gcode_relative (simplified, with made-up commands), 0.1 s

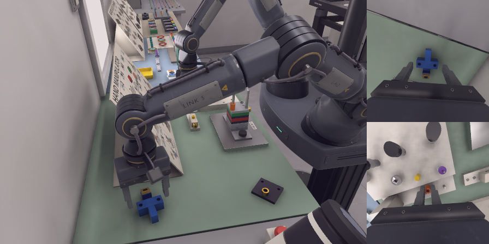R 452 -169 806, 0 0 -100, 25 97 0, 14. L 629 319 829, 0 0 -100, 97 23 0, 76. Base. Camera 587 753 1323, -10 -82 -56, -99 14 -4

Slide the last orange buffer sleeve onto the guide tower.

T1 G91 G1 X-2.7 Y4.8 Z11.6 A0.0 B0.0 C0.0 S0.0
